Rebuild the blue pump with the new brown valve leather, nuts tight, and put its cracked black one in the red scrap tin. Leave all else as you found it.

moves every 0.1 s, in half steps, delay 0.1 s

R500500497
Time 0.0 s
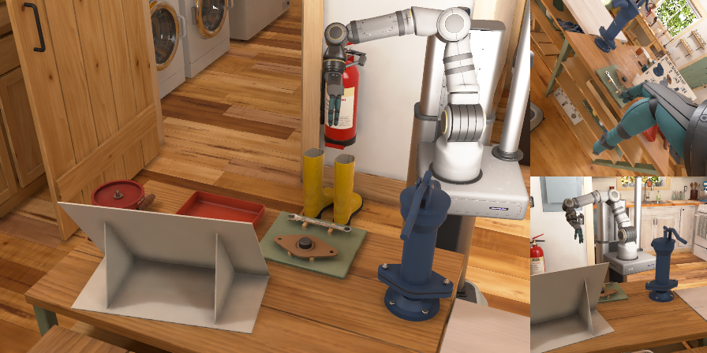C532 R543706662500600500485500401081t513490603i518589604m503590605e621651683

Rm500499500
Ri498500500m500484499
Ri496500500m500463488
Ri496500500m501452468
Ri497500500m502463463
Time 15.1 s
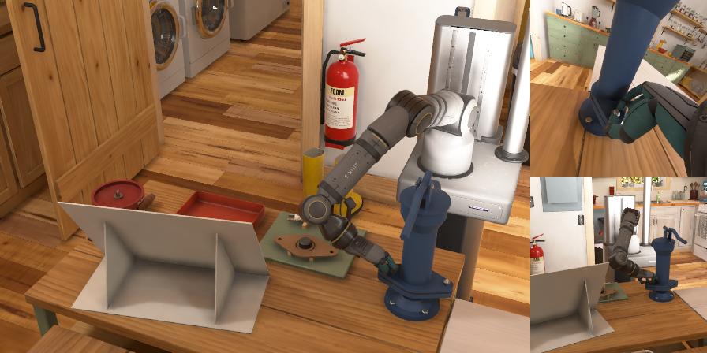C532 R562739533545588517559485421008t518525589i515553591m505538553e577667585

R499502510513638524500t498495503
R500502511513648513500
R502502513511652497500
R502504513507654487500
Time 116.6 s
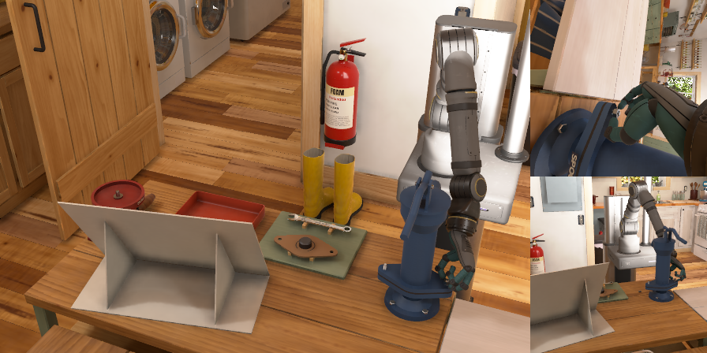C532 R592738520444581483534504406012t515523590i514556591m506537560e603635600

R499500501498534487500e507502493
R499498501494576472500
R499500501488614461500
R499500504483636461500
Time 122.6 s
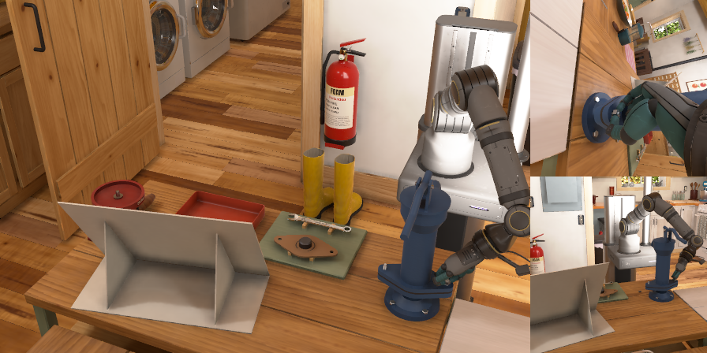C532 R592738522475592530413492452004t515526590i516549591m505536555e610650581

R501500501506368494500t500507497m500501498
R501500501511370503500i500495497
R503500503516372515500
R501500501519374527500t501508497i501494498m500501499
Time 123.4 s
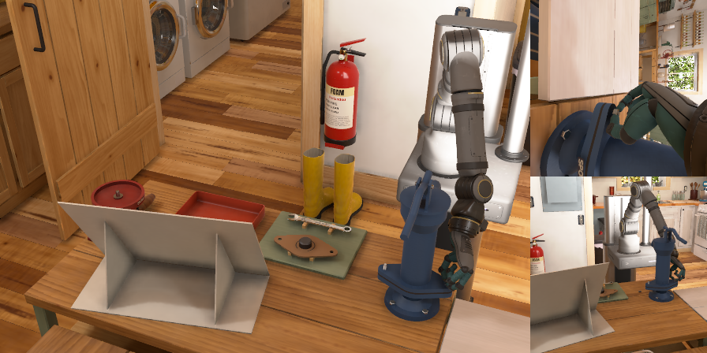C532 R592737520445583488526503403003t515528590i515549591m505538552e605635599

Rt500505498i501496498
R499500501500494503500t500502499i500498499
R499500501500496500500t500499500i500499500
R499498501500496500500i500501500
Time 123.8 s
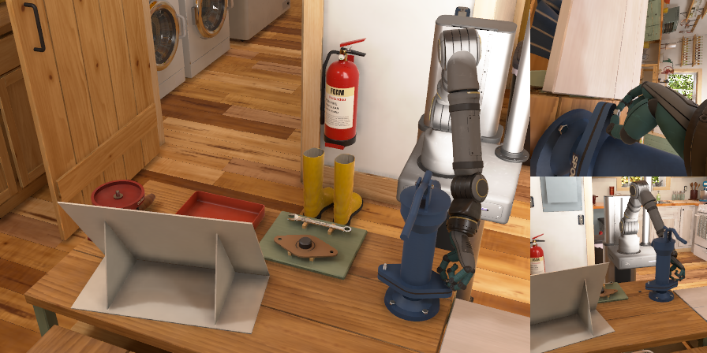C532 R592738520444582485532504405004t515527590i515549591m505538552e604635600

R499498501500496500500t500498500i500501500
Rt500498500i500502500
Rt500496500i500503500
Rt500497500i500504499
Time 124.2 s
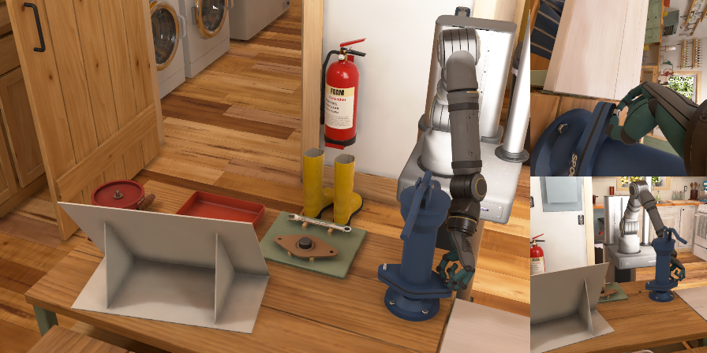C532 R592737520445582484534504406007t515525590i515552592m505538552e604635600

hold
Rm500499504
Ri499501500m500498506
Rm500499507
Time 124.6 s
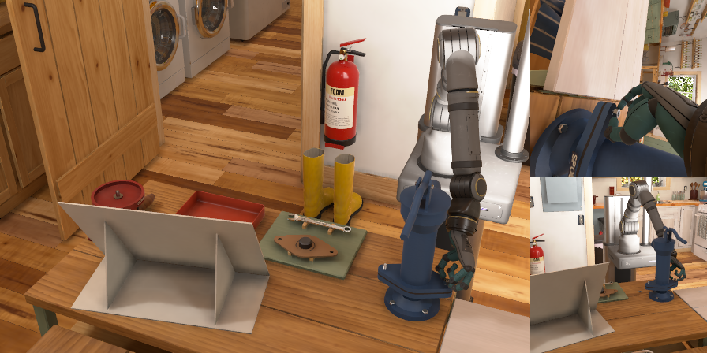C532 R592737520445582484534504406011t515523590i515555591m505537556e604635600

R499500501497526492500m500500506
R497498503494568475500i500501501e522504488
R497498503488606463500
R497498503484632459500m500500501
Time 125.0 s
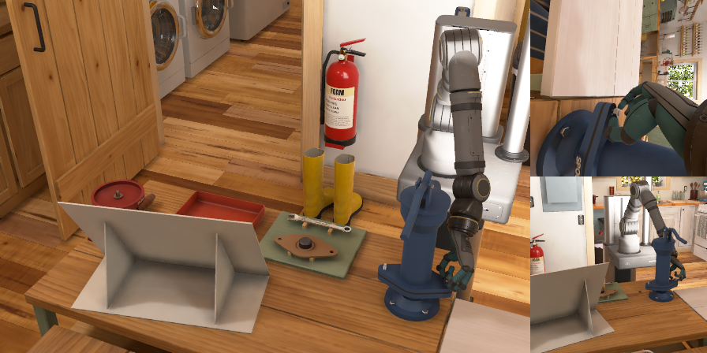C532 R592737520448585491517501402011t515523590i514556591m505537561e605635600

R500500503483644469500m500500501
R501502504486652480500
R503502506490654496500
R503502506497654509500i500499500
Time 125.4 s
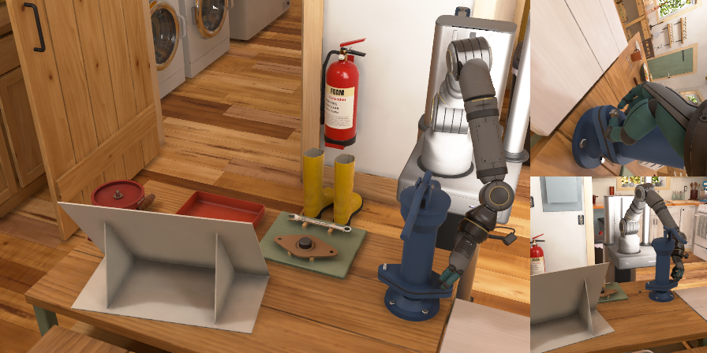C532 R592737521468593519438494422012t515523590i515556592m505537562e609641591

R504502504506648520500t500505500i500495500
R506502503516640527500
R504504501522624527500i501495500
R501502501521594521500t500498500i500499499
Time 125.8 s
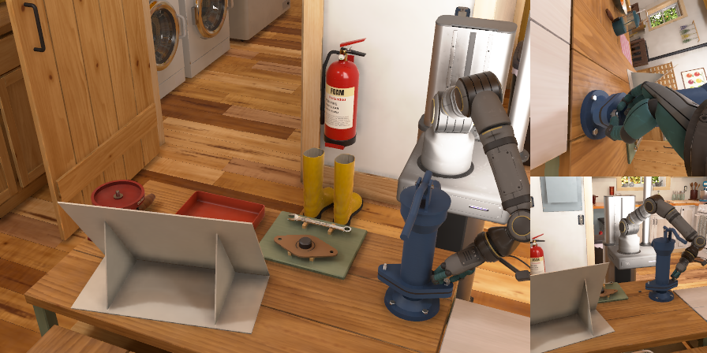C532 R593737522481589542402487485006t514526591i515552592m505537562e613659575

R497502503517562514500t500500499i500498498m500500499
Rt501503498i501496497m500500497
Rt501506497i501494497
R499500501499502501500m500500497
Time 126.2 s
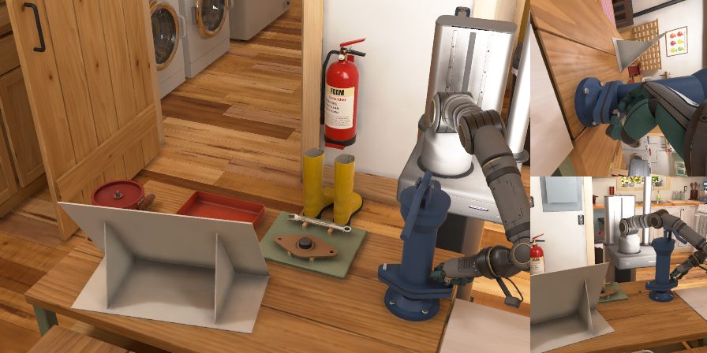C532 R593737522489584553402481510004t515527589i515550590m505537560e615673570

R497500500496486499500t500506498i501494498m500500497
R499500501489456492500
R497498503483426483500i501494498m500500497
R499498504478400476500t501506498i501494498
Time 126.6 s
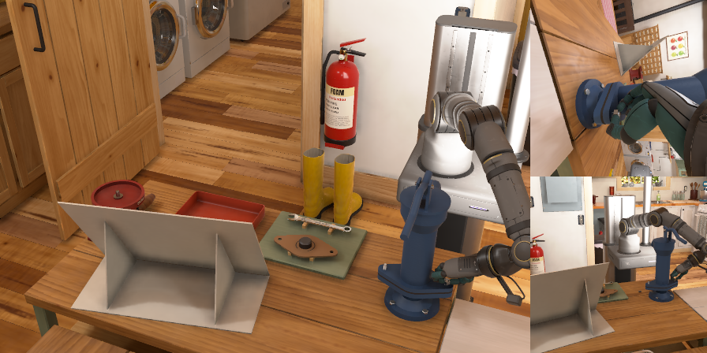C532 R593738522485586549401483500003t514527589i516549590m505537557e615669571

R499498504480384472500t501507498i501494498m500500498
R501498504490376476500m500500498
R500500503497372483500
R500500503503370491500
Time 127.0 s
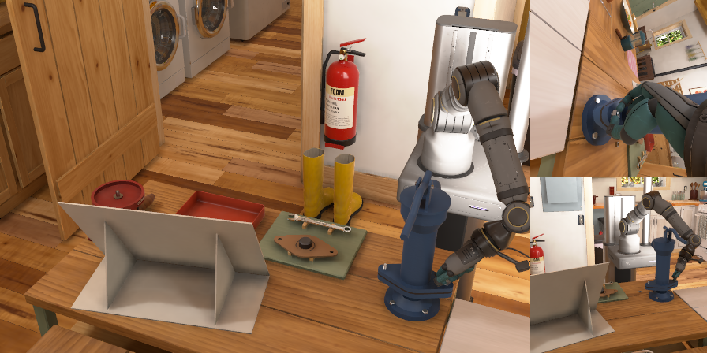C532 R592738521474592528416492446003t514527590i516548591m505537554e611648583

R500500503507370496500t501508496m500501498
R501502504514372508500
R503502503519374521500
R503502503519376532500
